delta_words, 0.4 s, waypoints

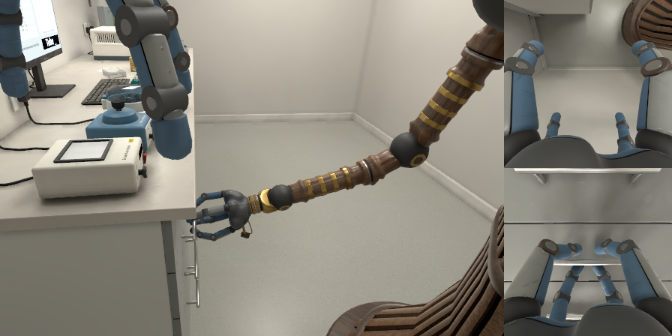R -160 606 842, -96 22 -16, -4 -69 -72, 35, tips 0 -29 179, 30 0 179, 0 26 179, -25 0 179. L -136 73 255, 0 100 0, 58 0 81, 195, tips 0 110 179, 110 0 179, 0 -110 179, -110 0 179. Camera 640, 2 45 90, 100 -3 0

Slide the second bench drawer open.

R left 2 tipaway 0 close 15t500508500i491500500m500491500r509500500 L right 0 tipaway 0
